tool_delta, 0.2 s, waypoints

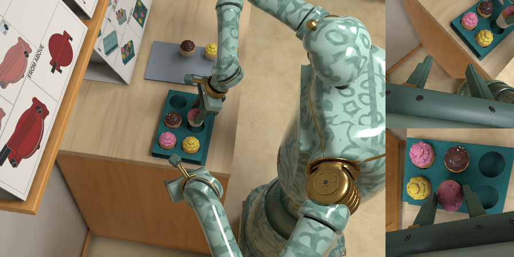R 40 1224 813, -39 92 -6, -15 0 99, 46. L -11 1168 560, -28 79 55, 89 0 46, 60. Base. Camera 1326, 2 85 53, 100 -2 0

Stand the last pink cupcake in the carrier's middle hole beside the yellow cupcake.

R495500513500500500499 L500500500
